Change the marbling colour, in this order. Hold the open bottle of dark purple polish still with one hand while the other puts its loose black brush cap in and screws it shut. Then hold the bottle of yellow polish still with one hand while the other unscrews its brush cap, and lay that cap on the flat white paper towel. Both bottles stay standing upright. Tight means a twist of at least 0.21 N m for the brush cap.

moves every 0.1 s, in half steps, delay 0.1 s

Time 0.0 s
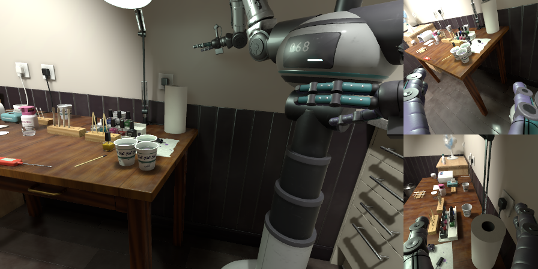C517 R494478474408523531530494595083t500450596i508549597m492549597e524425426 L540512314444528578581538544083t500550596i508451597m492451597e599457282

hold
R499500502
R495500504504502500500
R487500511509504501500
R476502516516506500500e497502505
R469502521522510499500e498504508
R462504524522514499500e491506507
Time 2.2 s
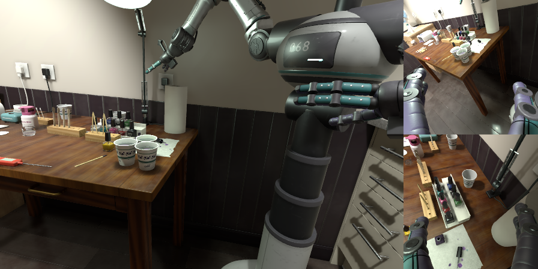C517 R453504448438565544549487586083t500450596i508549597m492549597e513433433 L540512314444528578581539544083t500550596i508451597m492451597e599457282

R488504439477488496500e498502503
R493500458483492497500e498502503
R496500476490496497500e501502503
Re500502500
hold
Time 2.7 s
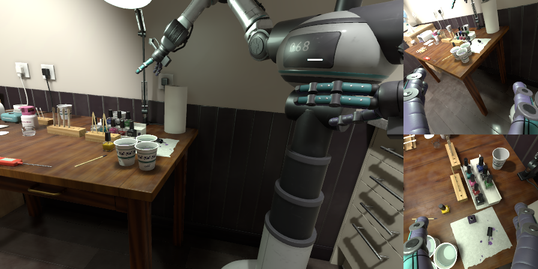C517 R450506435438573529542500591083t500450596i508549597m492549597e513434434 L540512314444528578581539544083t500550596i508451597m492451597e599457282

hold
hold
hold
R502508501e500508500 L500506500e500508500
R502518501e500518500 L500518500e500518500
R500528500e500528500 L500528500e500528500
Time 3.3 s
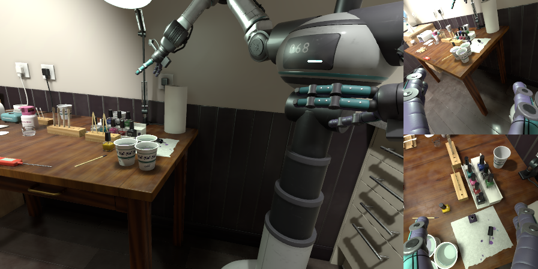C517 R450507435438573528542500591083t500450596i508549597m492549597e513434434 L540513314444528578581539544083t500550596i508451597m492451597e599458282

R500536500e500536500 L500536500e500536500
R500544500e498544503 L500544500e498544499
R500550500e495548504 L500550500e497548498
R500548500e496546502 L502548501e498546499
R500542500e500542500 L502542501e500542500
